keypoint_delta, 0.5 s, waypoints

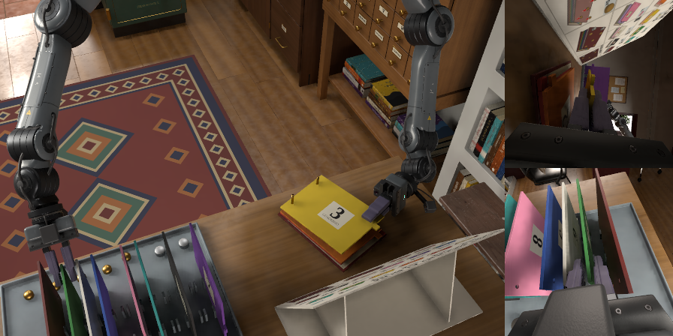R -404 946 572, 28 64 -71, -93 0 -37, 19. L 265 1020 773, -71 6 -70, -13 -99 4, 9. Base. Camera 1081, -1 73 68, 100 2 0

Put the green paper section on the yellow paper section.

R501503497482501494518501508 L500499501493464501508543497 B500500500
